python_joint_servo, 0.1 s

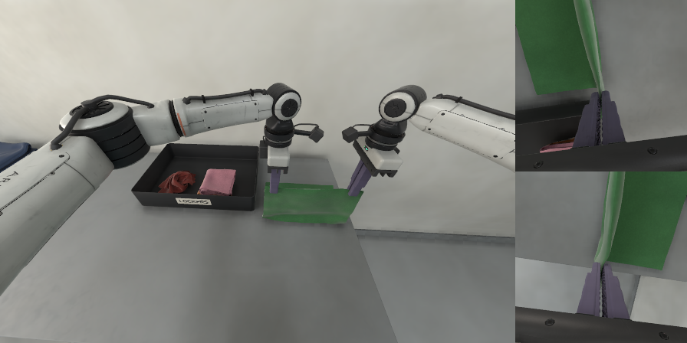R joints 88 43 -84 87 89 -95 -48, 517 -243 180, -1 0 -100, 100 4 -1, 4. L joints 92 6 -90 70 93 -91 -24, 506 -7 179, -1 0 -100, -100 -4 1, 4. Torso joints 398. Base. Head 6 43. Camera 153 8 573, 73 7 -68, 10 -100 0
right.servo_j([1.531, 0.745, -1.462, 1.516, 1.547, -1.660, -0.844])
right.gripper.move(0.004)
left.servo_j([1.605, 0.109, -1.573, 1.230, 1.615, -1.587, -0.413])
left.gripper.move(0.004)
torso.move(0.398)
base.move(0.000, 0.000, 0.000)
head.move(0.099, 0.750)

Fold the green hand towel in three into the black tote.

right.servo_j([1.512, 0.764, -1.465, 1.556, 1.554, -1.665, -0.822])
right.gripper.move(0.000)
left.servo_j([1.587, 0.124, -1.572, 1.273, 1.623, -1.588, -0.384])
left.gripper.move(0.000)
head.move(0.101, 0.749)
